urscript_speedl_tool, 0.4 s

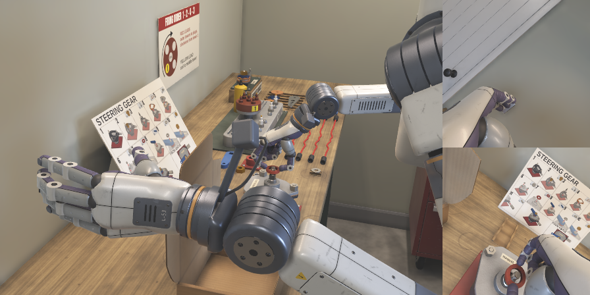R 147 588 1227, -3 100 -8, -96 0 28, 18, tips 17 23 107, 17 68 108, 6 45 65, -10 42 57, -22 41 52. L -145 267 575, -58 -3 82, 81 9 58, 96, tips 15 12 123, 21 -106 124, 4 -106 125, -13 -107 122, -28 -104 102. Base. Camera 725, 1 39 92, 100 -2 0

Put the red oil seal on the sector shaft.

speedl(in_tool([-0.002, -0.001, 0.024, 0.00, 0.00, 0.00]), a=5) # right
rq_move(247) # right
set_thumb([-0.001, -0.002, 0.003]) # right
set_index([-0.001, 0.003, 0.001]) # right
set_middle([0.000, 0.000, 0.000]) # right
set_ring([0.000, 0.000, 0.000]) # right
set_little([0.000, 0.000, 0.000]) # right
speedl(in_tool([0.000, 0.000, 0.000, 0.00, 0.00, 0.00]), a=5) # left
rq_move(0) # left
set_thumb([0.000, 0.000, 0.000]) # left
set_index([0.000, 0.000, 0.000]) # left
set_middle([0.000, 0.000, 0.000]) # left
set_ring([0.000, 0.000, 0.000]) # left
set_little([0.000, 0.000, 0.000]) # left
set_base([0.000, 0.000, 0.000])
